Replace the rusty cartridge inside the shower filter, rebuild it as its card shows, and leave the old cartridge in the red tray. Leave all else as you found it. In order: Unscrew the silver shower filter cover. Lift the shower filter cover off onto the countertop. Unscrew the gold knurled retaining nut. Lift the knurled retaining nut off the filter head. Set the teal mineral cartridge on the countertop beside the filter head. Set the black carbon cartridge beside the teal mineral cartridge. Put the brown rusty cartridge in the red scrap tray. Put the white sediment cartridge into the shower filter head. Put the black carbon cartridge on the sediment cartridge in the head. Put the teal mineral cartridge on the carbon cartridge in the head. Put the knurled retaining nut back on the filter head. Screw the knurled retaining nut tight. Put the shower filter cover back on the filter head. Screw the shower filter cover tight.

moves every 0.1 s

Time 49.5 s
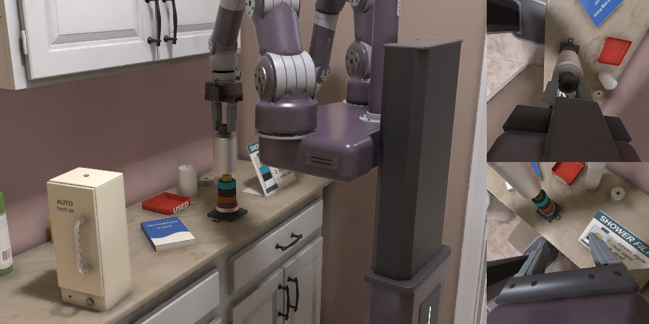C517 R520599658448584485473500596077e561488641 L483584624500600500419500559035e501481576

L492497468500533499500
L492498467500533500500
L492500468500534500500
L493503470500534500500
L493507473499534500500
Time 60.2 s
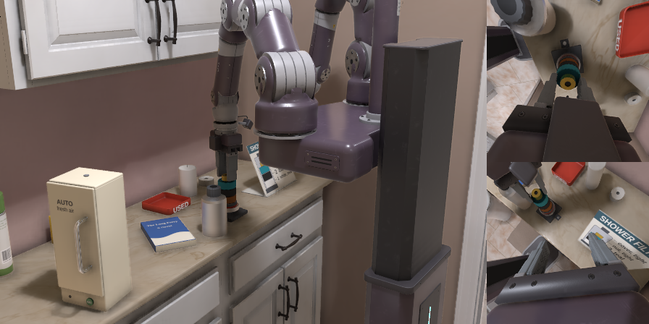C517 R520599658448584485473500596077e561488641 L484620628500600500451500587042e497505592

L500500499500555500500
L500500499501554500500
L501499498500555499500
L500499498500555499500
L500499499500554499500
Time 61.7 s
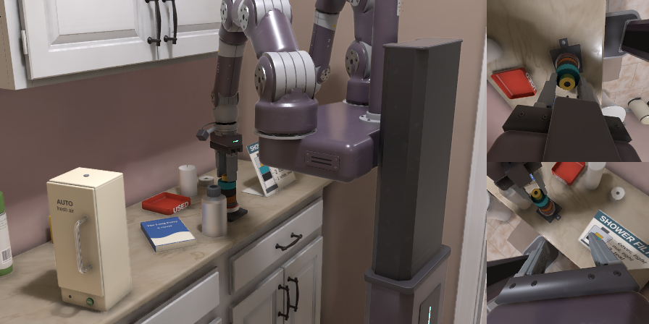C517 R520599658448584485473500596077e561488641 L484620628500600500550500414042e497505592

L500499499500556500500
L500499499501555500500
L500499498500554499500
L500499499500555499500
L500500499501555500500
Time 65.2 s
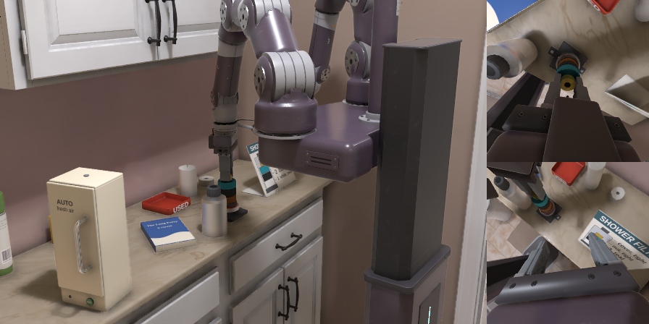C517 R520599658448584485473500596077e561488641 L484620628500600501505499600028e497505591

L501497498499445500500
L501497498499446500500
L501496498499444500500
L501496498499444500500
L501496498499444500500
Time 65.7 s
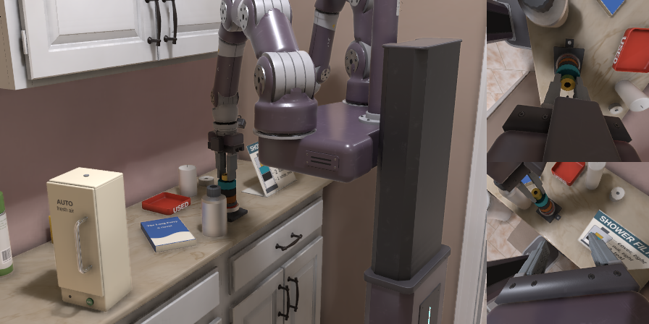C517 R520599658448584485473500596077e561488641 L484620628500600500422500563028e497505591

L501496498499445500500
L501496498500445501500
L501496498500457501500
L501496498500479500500
hold
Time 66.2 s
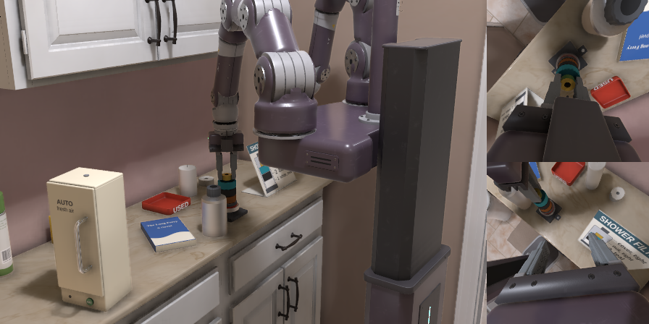C517 R520599658448584485473500596077e561488641 L484620628500600500401500487028e497505591

hold
L500496498500501500514
hold
hold
hold
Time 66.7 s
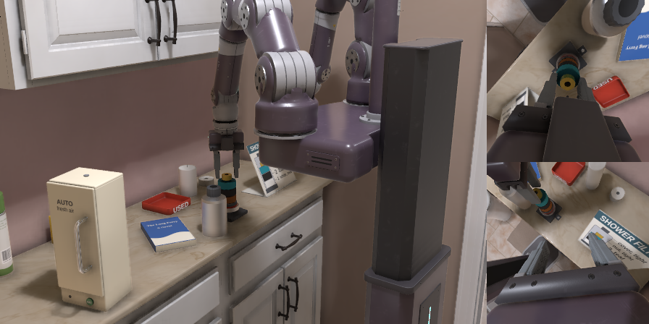C517 R520599658448584485473500596077e561488641 L484619628500600501401500487042e497504591

L500500499499504500500
L500500499500523500500
L500500499500544500500
L500499499500553500500
L501499498500555499500
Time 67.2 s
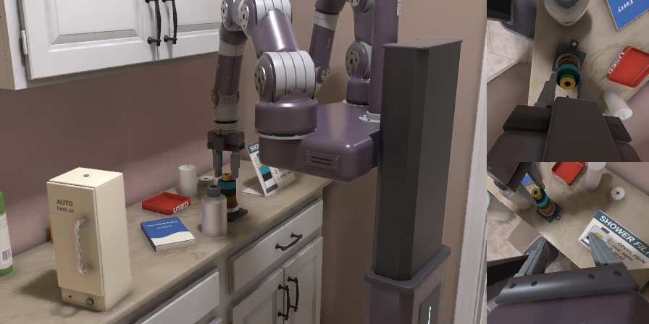C517 R520599658448584485473500596077e561488641 L484619628500600500414500551042e497505591

L501499498500555499500
L500500499500554499500
L500500499501554499500
L500499499501555499500
L500499498500555500500
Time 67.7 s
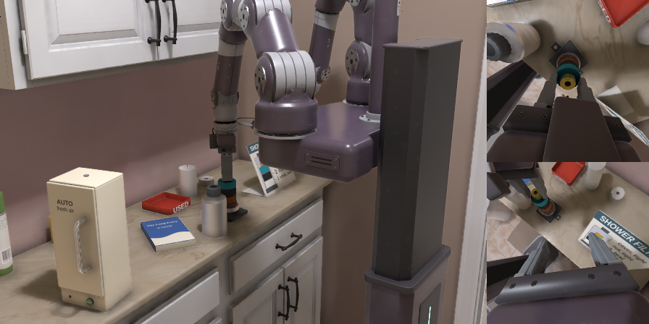C517 R520599658448584485473500596077e561488641 L484619628500600500500500600042e497505591

L500499498500555500500
L500499498500555499500
L500499499500555499500
L500500499500554500500
L500500499501555500500
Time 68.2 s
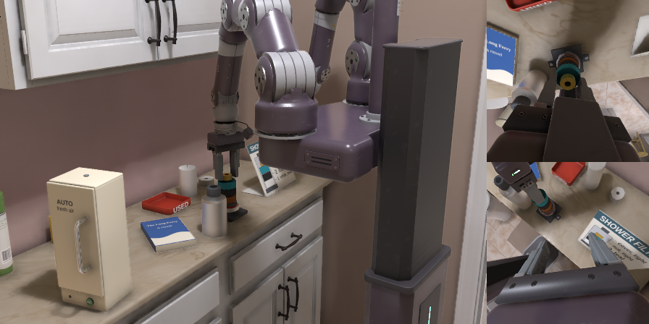C517 R520599658448584485473500596077e561488641 L484620628500600500581500559042e497505591

L501499498501555499500
L500499498500555499500
L500500498500555500500
L500500499500555500500
L500499499500555500500
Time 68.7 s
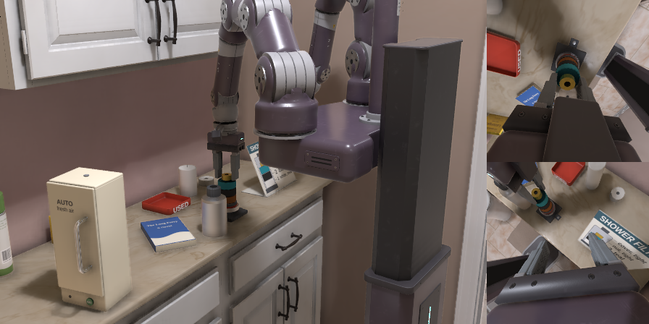C517 R520599658448584485473500596077e561488641 L484620628500600500587500450042e497505591

L500499499500555500500
L500499499501554499500
L500499498501556499500
L500499498500555500500
L501500499500555500500
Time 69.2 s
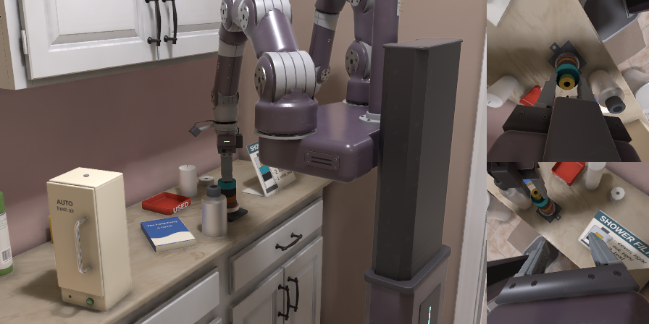C517 R520599658448584485473500596077e561488641 L484620628500600499500499400042e497505591

L501500499501555499500
L500499499501555499500
L500499498500555500500
L500499498500551500500
L500499499501532500500
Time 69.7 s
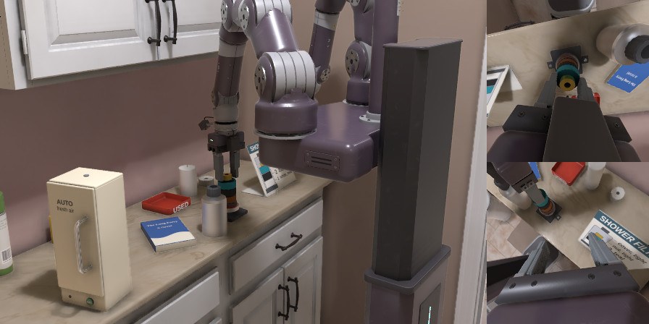C517 R520599658448584485473500596077e561488641 L484620628500600500417500444042e497505592

L500499499
L500499498500501500500
L500500498500500500480
hold
hold
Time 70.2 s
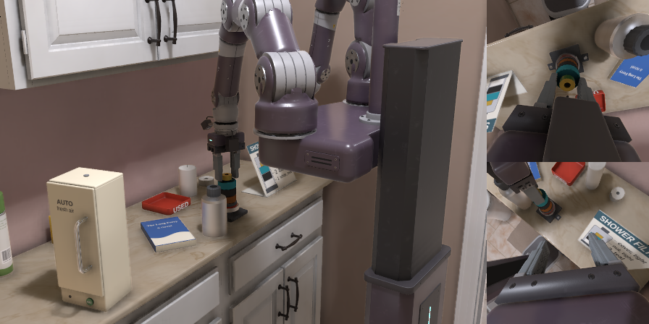C517 R520599658448584485473500596077e561488641 L484620628500600500415500448042e497505591

hold
hold
hold
hold
L500499499500499500494
hold
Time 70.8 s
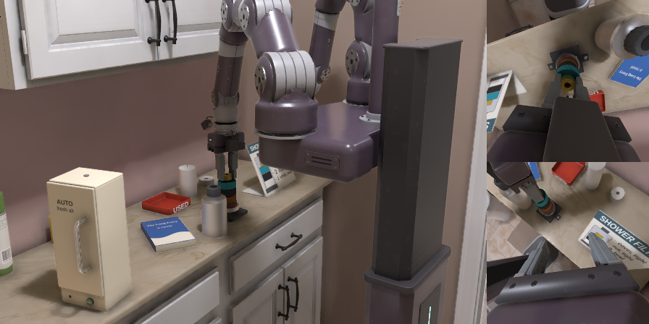C517 R520599658448584485473500596077e561488641 L484620628500600500415500447027e497505591

hold
L500498499500477500500
L500498498500454500500
L500498498500446500500
L500498498500445500500
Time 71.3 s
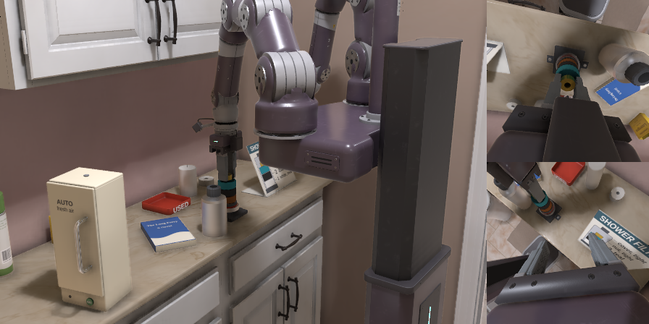C517 R520599658448584485473500596077e561488641 L484620628500600500455500411027e497505591

L500498498500445501500
L500498498499445501500
L500498498499445500500
L500498498500444500500
L500498498499445501500
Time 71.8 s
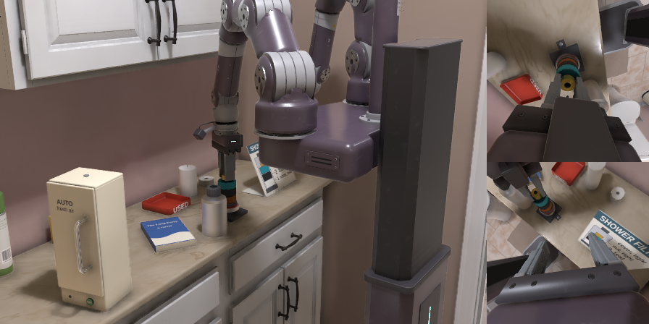C517 R520599658448584485473500596077e561488641 L484620629500600501555500417027e497505591

L500497497499445500500
L500497497500444500500
L500497497499445500500
L500497497499446500500
L500497497499445501500
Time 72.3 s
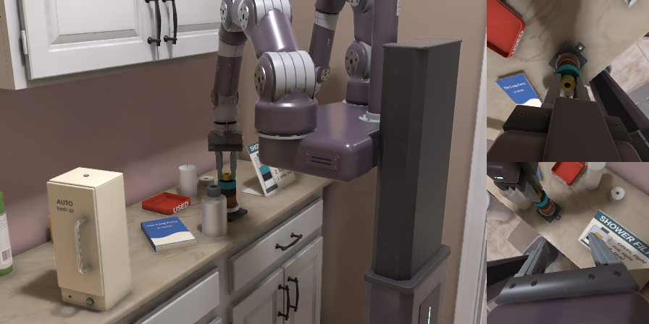C517 R520599659448584485473500596077e561488641 L484620629500600500600500496027e497505591

L501497497499445501500
L501497497499445501500
L501497497499445500500
L501497497499445500500
L501497497499445501500
